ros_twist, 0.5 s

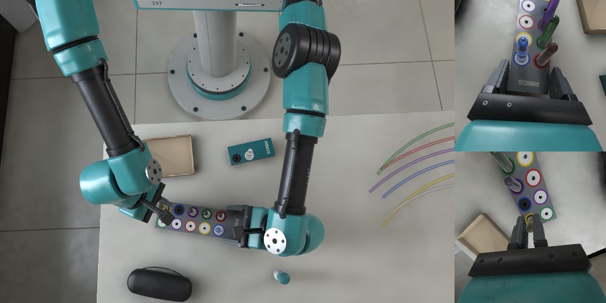R 781 -88 65, 16 40 -90, 93 -36 1, 13. L 819 86 23, -9 -79 -61, -99 12 -1, 70. Camera 853 83 913, -24 -2 -97, -3 100 -1

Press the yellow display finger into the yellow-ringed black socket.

right_twist: {linear: {x: 0.000, y: 0.001, z: -0.010}, angular: {x: 0.00, y: 0.00, z: 0.00}}
right_gripper: {position: 0.000}
left_twist: {linear: {x: 0.000, y: 0.000, z: 0.000}, angular: {x: 0.00, y: 0.00, z: 0.00}}
left_gripper: {position: 0.055}
